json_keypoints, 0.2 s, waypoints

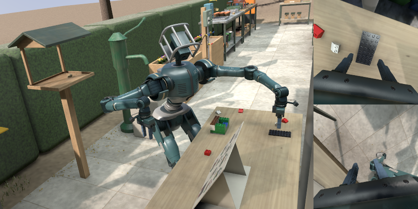R 235 -425 136, 1 0 -100, -99 -14 -1, 46. L 598 309 72, -2 0 -100, 53 -85 -1, 72. Base. Camera 1502 -1143 917, -78 50 -38, 57 82 -10
{"right": {"points": [234.1, -425.1, 256.3, 267.6, -420.2, 136.6, 202.7, -429.7, 136.0]}, "left": {"points": [599.9, 308.9, 192.1, 622.0, 270.3, 71.5, 573.1, 348.4, 72.7]}, "base": [0.0, 0.0, 0.000]}

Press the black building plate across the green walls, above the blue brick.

{"right": {"points": [233.9, -425.2, 256.1, 267.4, -420.3, 136.4, 202.5, -429.8, 135.9]}, "left": {"points": [605.4, 310.8, 181.1, 627.1, 271.8, 60.5, 580.9, 351.6, 61.7]}, "base": [0.0, 0.1, 0.000]}
